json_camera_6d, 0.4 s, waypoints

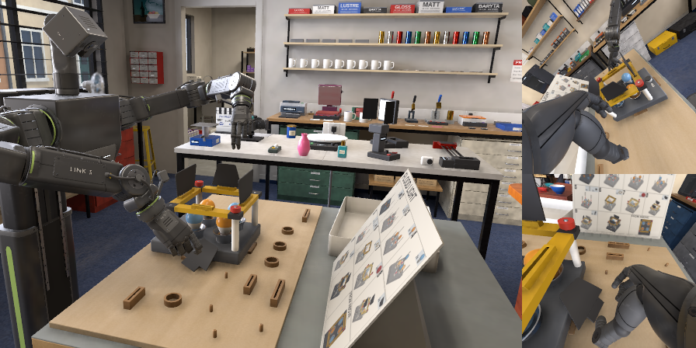R -173 167 907, 9 68 72, 81 37 -46, 33, tips 13 8 92, 13 71 93, 5 36 62, -8 34 55, -18 33 50. L -76 -96 1232, -3 97 26, -1 -26 97, 60, tips 13 -3 105, 20 -76 106, 5 -75 105, -9 -34 55, -18 -33 49. Base. Camera 476, 3 -97 -26
{"right": {"position": [-0.173, 0.167, 0.907], "rotation": [0.583, -0.626, 0.518, 0.807, 0.374, -0.457], "gripper": 0.033, "thumb": [0.013, 0.008, 0.092], "index": [0.013, 0.071, 0.093], "middle": [0.005, 0.036, 0.062], "ring": [-0.008, 0.034, 0.055], "little": [-0.018, 0.033, 0.050]}, "left": {"position": [-0.076, -0.096, 1.232], "rotation": [-1.000, -0.022, -0.021, -0.015, -0.258, 0.966], "gripper": 0.060, "thumb": [0.013, -0.003, 0.105], "index": [0.020, -0.076, 0.106], "middle": [0.005, -0.075, 0.105], "ring": [-0.009, -0.034, 0.055], "little": [-0.018, -0.033, 0.049]}, "base": [0.000, 0.000, 0.000]}

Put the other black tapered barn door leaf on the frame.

{"right": {"position": [-0.175, 0.193, 0.913], "rotation": [0.612, -0.621, 0.491, 0.783, 0.389, -0.485], "gripper": 0.033, "thumb": [0.013, 0.008, 0.092], "index": [0.013, 0.071, 0.093], "middle": [0.005, 0.036, 0.062], "ring": [-0.008, 0.034, 0.055], "little": [-0.017, 0.033, 0.049]}, "left": {"position": [-0.076, -0.096, 1.232], "rotation": [-1.000, -0.022, -0.021, -0.015, -0.257, 0.966], "gripper": 0.060, "thumb": [0.013, -0.002, 0.105], "index": [0.020, -0.076, 0.106], "middle": [0.005, -0.075, 0.105], "ring": [-0.009, -0.034, 0.055], "little": [-0.018, -0.033, 0.049]}, "base": [0.000, 0.000, 0.000]}
